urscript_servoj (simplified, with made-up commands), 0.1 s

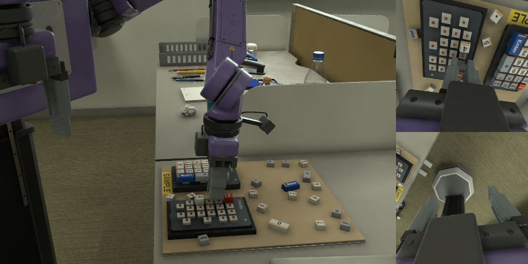R joints 152 47 47 124 -26 -93 85, 386 -175 271, 0 0 -100, 0 -100 0, 94. L joints 123 29 36 110 -49 -56 -69, 448 153 56, -6 -5 -100, -65 76 0, 17. Torso joints 689. Base. Camera 794 -404 466, -52 75 -40, 82 57 -1
right: servoj([2.6447, 0.8139, 0.8279, 2.1661, -0.4498, -1.6144, 1.4893])
right: rq_move(0)
left: servoj([2.1422, 0.5031, 0.6246, 1.9164, -0.8501, -0.9818, -1.2125])
left: rq_move(208)
set_torso([0.689])
set_base([0.000, 0.000, 0.0000])

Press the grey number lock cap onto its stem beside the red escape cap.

right: servoj([2.6454, 0.8147, 0.8277, 2.1671, -0.4499, -1.6145, 1.4897])
left: servoj([2.1246, 0.4946, 0.6186, 1.9096, -0.8671, -0.9620, -1.2125])
left: rq_move(215)
set_base([0.000, 0.000, 0.0002])
